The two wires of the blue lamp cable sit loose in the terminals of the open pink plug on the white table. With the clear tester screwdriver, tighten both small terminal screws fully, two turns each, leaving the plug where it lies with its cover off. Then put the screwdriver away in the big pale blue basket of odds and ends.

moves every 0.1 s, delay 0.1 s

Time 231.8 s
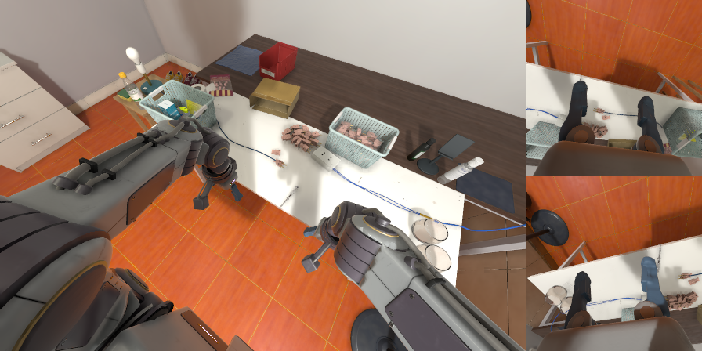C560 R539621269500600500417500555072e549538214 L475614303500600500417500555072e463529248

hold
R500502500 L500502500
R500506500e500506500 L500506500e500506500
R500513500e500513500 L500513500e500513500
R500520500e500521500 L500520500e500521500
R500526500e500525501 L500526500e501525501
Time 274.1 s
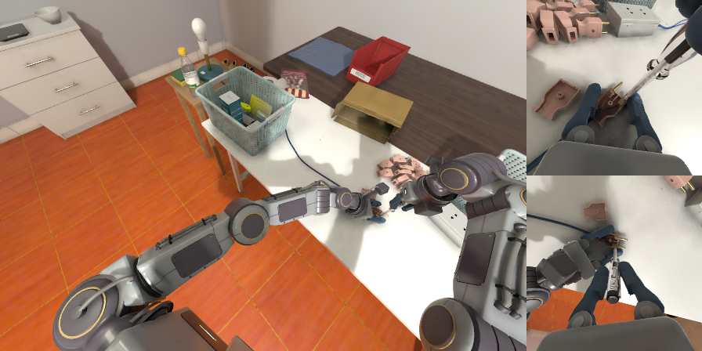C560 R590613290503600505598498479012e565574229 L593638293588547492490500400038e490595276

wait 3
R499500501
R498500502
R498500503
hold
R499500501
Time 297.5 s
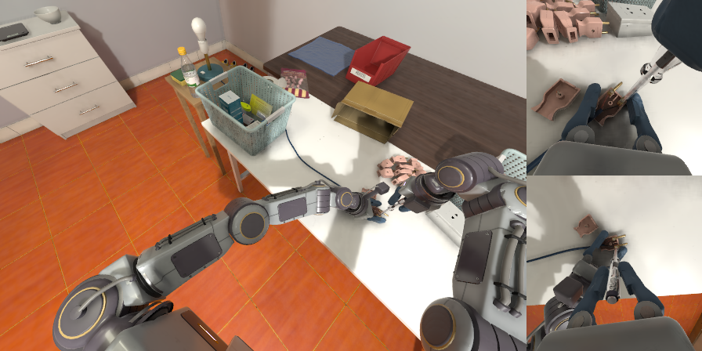C560 R590613291503600506572502430012e564573229 L593637293588547491490500400038e490595276

R503502499502558503500
R503502499502561503500
R503502498502562504500
R502502497501562503500
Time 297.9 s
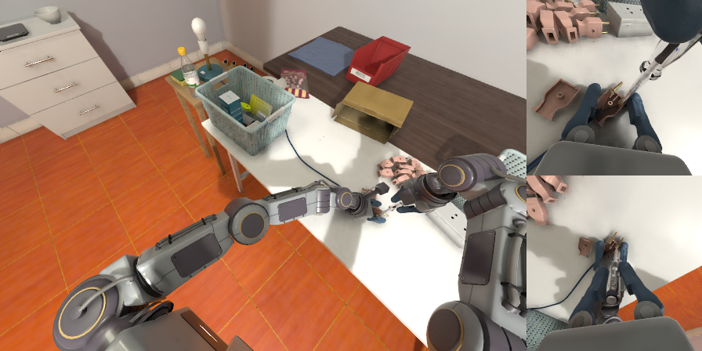C560 R591613291503600506512506401012e563569228 L593637293588547491490500400038e490595276

R501502496501562503500
R501502496501562503500
R500502496502562504500
R500502496502561504500
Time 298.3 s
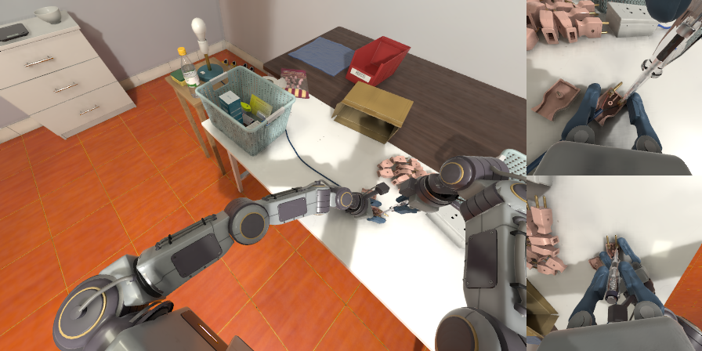C560 R592613290503600506442507419012e560562227 L593637293588547491490500401038e490595276

R499502496501553503500
R499502497500543502500
R499502498500527501500
hold
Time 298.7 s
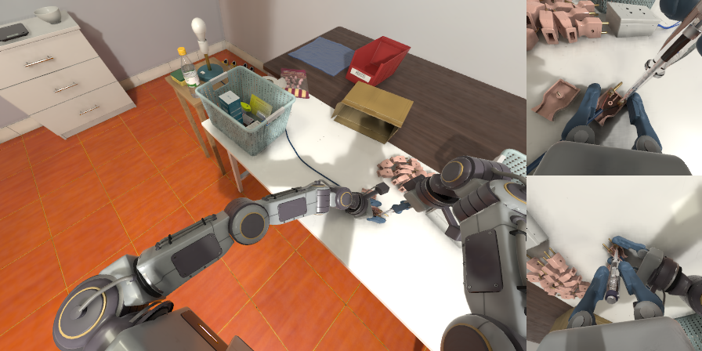C560 R592613289503600505406505466012e558558227 L593637293588547491490500401038e490595276

hold
hold
hold
R498502500499500502500
R498502500499500504500
